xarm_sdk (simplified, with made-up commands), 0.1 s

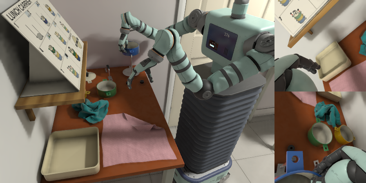R 426 -456 201, -28 -15 -95, 84 43 -32, 0, tips 13 34 104, 19 44 105, 4 47 104. L 554 79 306, 1 0 -100, -100 0 -1, 81, tips 13 10 103, 18 -89 104, 3 -90 105. Base. Camera 831 684 753, -32 -74 -59, -92 39 1
right.set_servo_cartesian([425.6, -456.1, 200.8, -161.5, 0.3, 117.2])
right.set_gripper_position(0)
right.move_thumb(12.5, 33.8, 104.3)
right.move_index(19.0, 43.6, 105.0)
right.move_middle(3.7, 46.8, 104.5)
left.set_servo_cartesian([553.8, 79.3, 305.9, -179.6, 0.2, -89.9])
left.set_gripper_position(850)
left.move_thumb(12.7, 10.3, 103.3)
left.move_index(17.8, -89.0, 104.3)
left.move_middle(3.5, -89.5, 105.3)
base.move(0.0, 0.0, 0.0)

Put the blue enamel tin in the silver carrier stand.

right.set_servo_cartesian([425.9, -456.6, 194.1, -162.2, 1.6, 113.1])
right.move_thumb(15.3, 49.1, 98.2)
right.move_index(16.7, 31.8, 99.4)
right.move_middle(3.4, 42.8, 103.0)
left.set_servo_cartesian([553.8, 79.5, 305.9, -179.5, 0.1, -89.9])
base.move(0.0, 0.1, 0.0)
